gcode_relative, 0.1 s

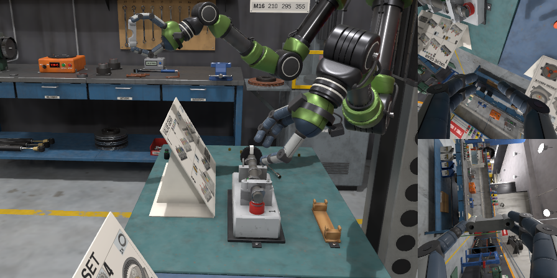R 766 62 501, 91 42 4, -4 -1 100, 69, tips 0 -42 145, 12 44 147, -12 45 147. L 409 573 326, 62 -33 -72, -1 91 -42, 36, tips 0 27 145, 12 -26 146, -12 -26 146. Base. Camera 489 1300 585, 4 -95 -32, -100 -4 1

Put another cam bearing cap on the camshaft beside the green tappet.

T1 G91 G1 X-16.5 Y21.4 Z-3.3 A-6.1 B-1.9 C4.5 S54.5
T2 G91 G1 X0.0 Y0.0 Z0.0 A0.0 B0.0 C0.0 S35.9
